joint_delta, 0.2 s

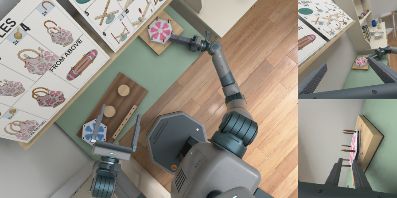R joints -16 22 40 88 -68 53 5, 498 -566 61, 96 27 -8, -9 1 -100, 31. L joints 47 1 -16 143 -120 101 -3, 465 -63 479, 35 -89 -29, -92 -27 -27, 128. Torso joints 800. Camera 382 -136 1201, 3 -4 -100, -84 -54 -1

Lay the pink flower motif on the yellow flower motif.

R462506527540514505524500
